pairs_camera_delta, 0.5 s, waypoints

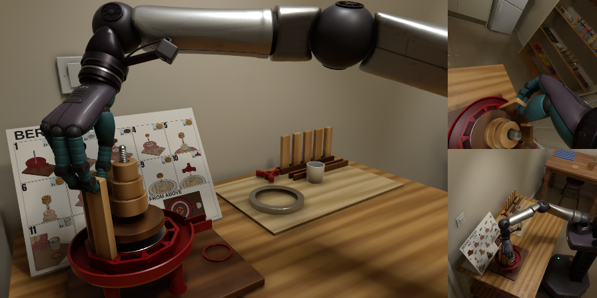R -182 44 446, 5 96 29, -37 28 -88, 7, tips 15 35 124, 23 58 125, 6 57 125, -11 43 56, -22 42 51. Base. Camera 402, -3 -96 -29

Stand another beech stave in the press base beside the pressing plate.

position x=+0 y=+13 z=+4 rotation rx=+0.1 ry=+0.2 rz=-0.1 grip=-7 thumb thumb_x=+0 thumb_y=+18 thumb_z=-6 index index_x=-2 index_y=-9 index_z=-3 middle middle_x=-1 middle_y=-11 middle_z=-6 ring ring_x=+0 ring_y=+0 ring_z=+0 little little_x=+1 little_y=-2 little_z=+1 | base forward=+0 left=+0 turn_left=+0.0
